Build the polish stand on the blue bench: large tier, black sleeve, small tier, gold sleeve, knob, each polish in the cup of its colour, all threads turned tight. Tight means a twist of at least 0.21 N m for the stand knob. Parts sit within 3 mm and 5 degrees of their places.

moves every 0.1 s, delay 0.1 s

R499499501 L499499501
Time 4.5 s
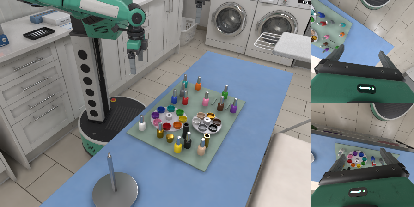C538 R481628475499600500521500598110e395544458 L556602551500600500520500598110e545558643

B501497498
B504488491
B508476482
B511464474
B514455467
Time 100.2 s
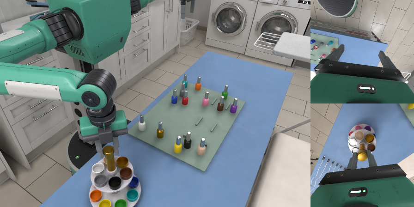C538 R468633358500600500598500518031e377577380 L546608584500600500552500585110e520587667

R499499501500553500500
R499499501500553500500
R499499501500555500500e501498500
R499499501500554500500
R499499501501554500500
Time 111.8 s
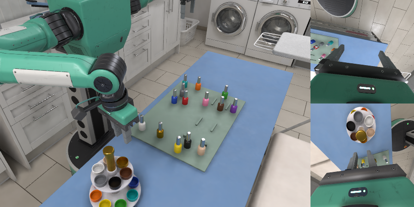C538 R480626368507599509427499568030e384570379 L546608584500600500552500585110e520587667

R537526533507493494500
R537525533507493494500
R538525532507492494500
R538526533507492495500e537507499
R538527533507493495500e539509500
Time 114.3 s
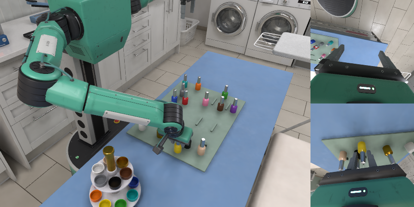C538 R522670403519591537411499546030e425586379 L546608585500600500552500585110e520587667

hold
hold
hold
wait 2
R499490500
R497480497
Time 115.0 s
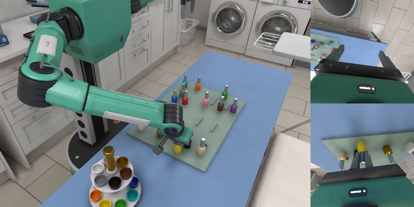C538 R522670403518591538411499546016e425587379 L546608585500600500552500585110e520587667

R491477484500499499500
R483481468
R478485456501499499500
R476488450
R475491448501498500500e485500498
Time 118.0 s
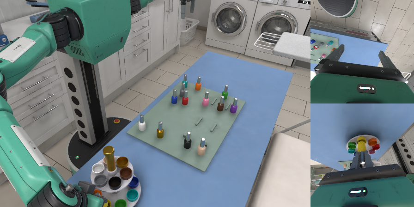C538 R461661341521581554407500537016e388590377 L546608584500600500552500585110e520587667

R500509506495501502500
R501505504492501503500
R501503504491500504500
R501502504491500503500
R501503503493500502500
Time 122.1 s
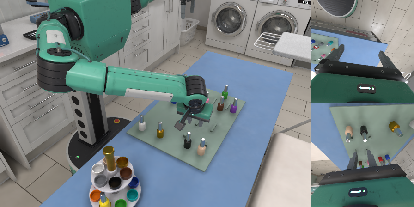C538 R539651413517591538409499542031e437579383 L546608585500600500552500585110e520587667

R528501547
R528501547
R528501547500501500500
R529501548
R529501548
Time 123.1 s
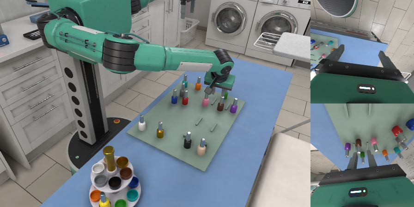C538 R571654463518591538410500544031e475580408 L546608585500600500552500585110e520587667

R528501547
R526501544
R524501541500501499500
R518500531
R512500520
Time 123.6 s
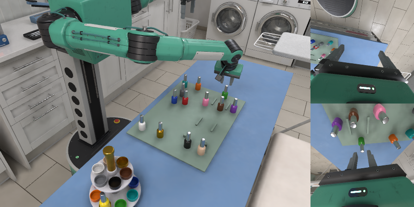C538 R586655486518591538411499545031e490583430 L546608585500600500552500585110e520587667

R505499509
hold
hold
hold
R499499500
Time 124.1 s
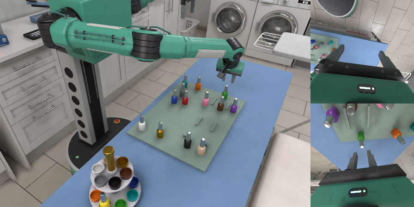C538 R588655490519591538411500545031e493584435 L546608585500600500552500585110e521587667

hold
R498504500
R498511500
R498520499
R499527500
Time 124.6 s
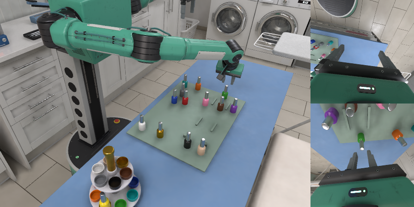C538 R588658490519591537411500545031e493586436 L546608585500600500552500585110e520587667

R498528500
R498523500
R498514499
R498505500
hold
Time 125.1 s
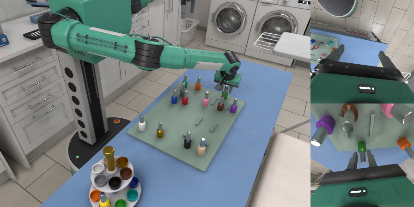C538 R588670490519591538411500545031e494593437 L546608585500600500552500585110e521587667

hold
R499498500500500500470
hold
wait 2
R498499499
hold
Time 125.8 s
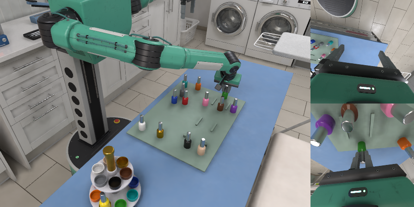C538 R588670490519591538411500545016e494594438 L546608585500600500552500585110e521587667

hold
hold
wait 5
R498490499
R498478499
R497462498500498500500
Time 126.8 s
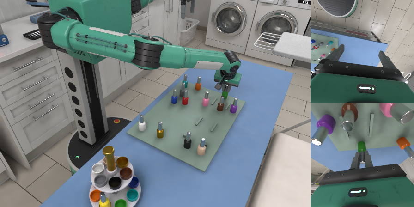C538 R588668490519591537411500545016e493593437 L546608585500600500552500585110e521587667

R494452496500495500500
R487451485500493500500
R480459472501492500500
R473473460501492500500
R469486453501492500500
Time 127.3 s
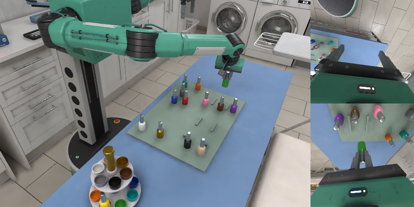C538 R582646482515591539407500536016e489580429 L546608585500600500552500585110e521587667

R467496451501493500500
R467499451501493500500
R467500451501493500500
R467501451501493500500
R466501450501493500500
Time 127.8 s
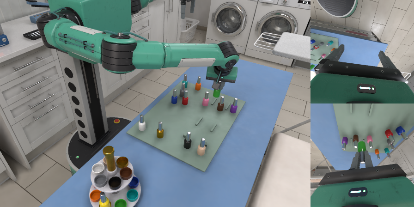C538 R566645456510590542403500524016e474579407 L546608585500600500552500585110e520587667

R467500452500493500500e472501475
R467500451500494500500e472500477
R467500451500494500500
R467500451501493501500
R467500451501493501500
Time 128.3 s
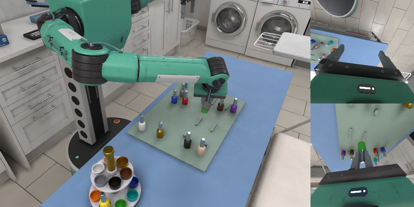C538 R549645431505590544401500512016e456580393 L546608585500600500552500585110e520587667

R467500451500493500500
R467500452500494500500
R467500451500494500500
R467500451501493500500
R467501451501493500500
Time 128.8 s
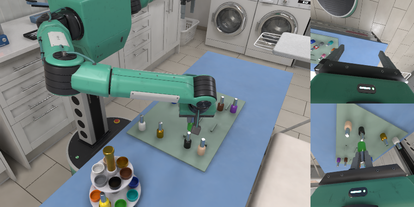C538 R532646405500589545400500500016e441582384 L546608585500600500552500585110e520587667

R467501452500493501500e482500494
R467500450500494501500
R468499452500494500500
R467500452500493500500
R467500451500493500500
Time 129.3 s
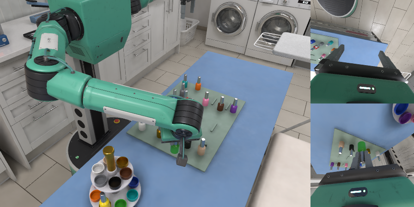C538 R515646379494589546401500488016e430583380 L546608585500600500552500585110e520587667

R468500452500494500500
R468500452500494501500
R468500452500493501500
R468501452500493500500
R467501452500493500500
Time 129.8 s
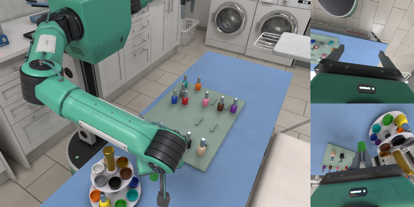C538 R498647353488588546403500476016e427585379 L546608584500600500552500585110e520587667

R467502454500493501500
R465507461500492501500
R464512472499491501500
R472514490499493500500
R483512504500496500500
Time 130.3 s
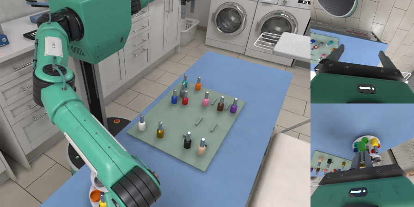C538 R481650333481588545407499463016e432589381 L546608584500600500552500585110e520587667

R492507508500498500500
hold
R500499502
hold
hold
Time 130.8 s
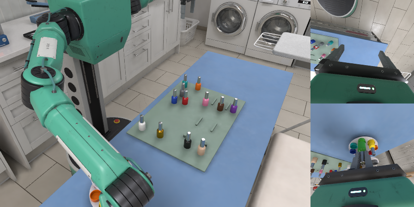C538 R478653335480588544408499461016e426590379 L546608584500600500552500585110e520587667

hold
hold
R499499502
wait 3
R498503505502500501500
R496509509505500502500
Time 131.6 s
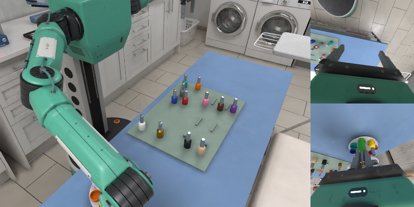C538 R478653336480588544408499461016e425590379 L546608584500600500552500585110e520587667

R494515514508500503500
R493518516509500504500
R494517513505500502500e503509501
R496514508499500499500e491500498
R497509505494500497500
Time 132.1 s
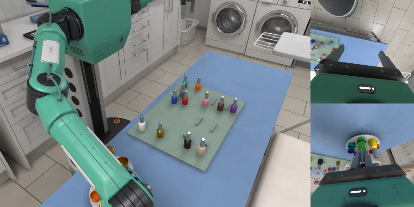C538 R475661342476581554408499461016e427595379 L546608584500600500552500585110e520587667

R497506505492500497500
R497503504492500497500
R498502504492500496500
R499503503493500496500
R499503502495500497500
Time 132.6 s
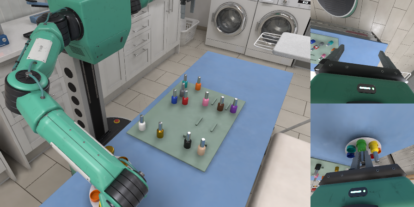C538 R474665344481588543408499460016e415591377 L546608584500600500552500585110e520587667

R499501502
hold
hold
hold
hold
R499499501500500500511
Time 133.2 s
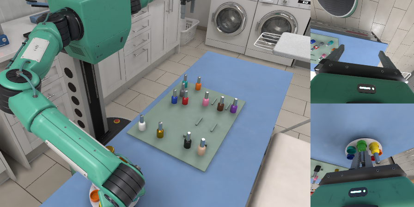C538 R474666344483591539408500460016e411591376 L546608584500600500552500585110e520587667

hold
hold
hold
R501496497
R503490491
R509484482500500500504
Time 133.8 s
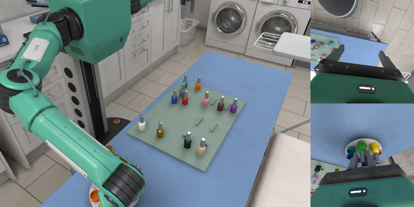C538 R475665343483590539408500460027e412590376 L546608584500600500552500585110e520587667

R515481471
R525483482499499500500
R534491509
R536495532499498500500
R531497545500498500500
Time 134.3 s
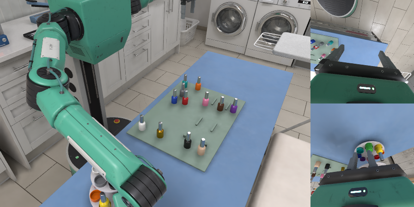C538 R487659339482591538409499460031e428591380 L546608584500600500552500585110e520587667

R525498550500498500500
R521499552
R519498554500499500500e496493499 Le503499499
R517498555e498492500
R515498556501499500500
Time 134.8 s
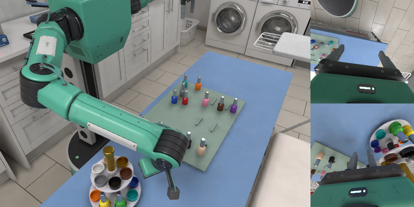C538 R500658365481591537410499457031e426587379 L546608584500600500552500585110e520587667

R513498555501498500500
R513497555
R514498556500499499500
R514498556
R513499556501499500500
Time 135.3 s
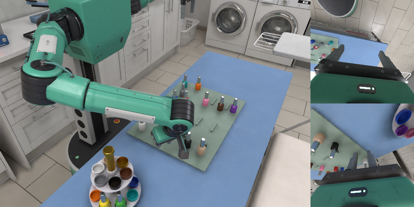C538 R508657394480591537411499455031e427585379 L546608585500600500552500585110e520587667

R513499554501499500500
R514498555501498500500e523497508
R514498555
R513498555500499500500
R513498555500499500500
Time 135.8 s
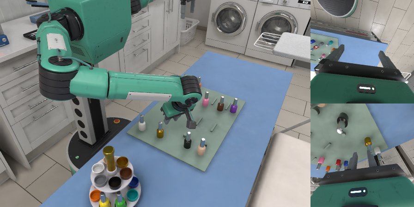C538 R516657423479591537412499453031e437584383 L546608585500600500552500585110e520587667

R513498555500498499500
R513498555
R513498554501499500500
R514498555501499500500e534498521
R513499554500498500500
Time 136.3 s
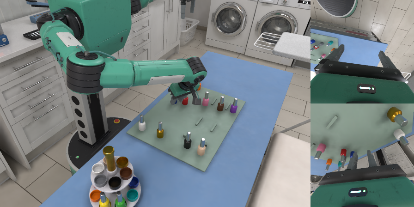C538 R523656452478591536413499450031e453585390 L546608585500600500552500585110e520587667

R513498555
R513498555500499500500
R513498555
R513498554501499499500
R513498554501498499500
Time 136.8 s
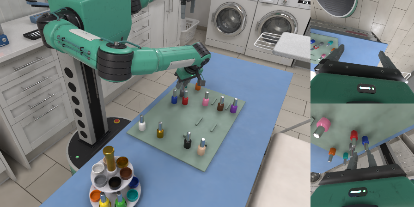C538 R531656481477591535414498448031e471584404 L546608585500600500552500585110e520587667

R513498554
R512498553500499500500
R512498551500499500500
R510498543
R507499531
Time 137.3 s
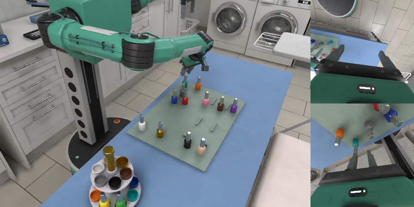C538 R539655509476591535416499446031e486585423 L546608585500600500552500585110e521587667

R503499517
R500499507
hold
hold
R499499499500499500500
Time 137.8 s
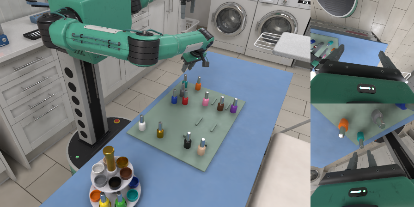C538 R540655516476591535416499446031e490586430 L546608585500600500552500585110e521587667

hold
hold
R498507500
R498516499
R499525499
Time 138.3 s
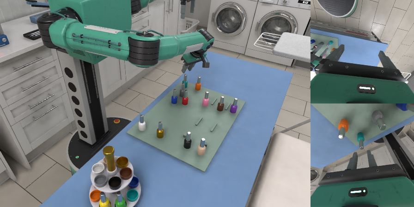C538 R540657516476591535416499445031e490586430 L546608585500600500552500585110e521587667

R500528499
R499526500
R498518500
R498510500
hold
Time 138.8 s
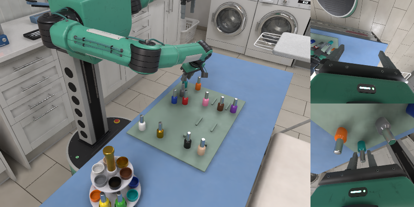C538 R540670515476591535416499445031e491594432 L546608585500600500552500585110e521587667

hold
R499499499500500499470
hold
hold
hold
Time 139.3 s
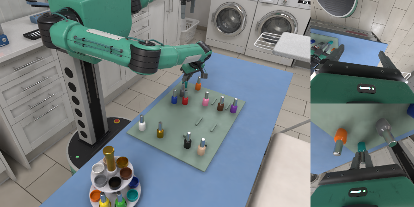C538 R540670515477591535416499445016e491594431 L546608585500600500552500585110e521587667

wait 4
R499498499
hold
hold
hold
R499490499
R499479499
